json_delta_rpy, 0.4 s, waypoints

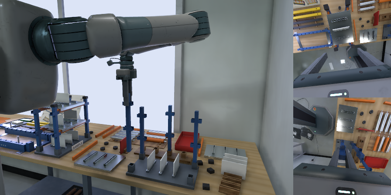R 477 -200 1155, 1 0 -100, 100 -1 1, 22. L 497 343 1310, 0 0 -100, 0 -100 0, 128. Base. Camera -381 -622 1342, 92 35 -17, 35 -94 0

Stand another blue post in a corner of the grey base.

{"right": {"position": {"x": -31.8, "y": -29.0, "z": -38.0}, "rotation": {"roll": 0.1, "pitch": 0.7, "yaw": -0.5}, "grip": 0.00}, "left": {"position": {"x": -0.7, "y": -0.5, "z": 0.1}, "rotation": {"roll": 0.1, "pitch": -0.1, "yaw": 0.0}}, "base": {"forward": -0.2, "left": -0.1, "turn_left": 0.0}}
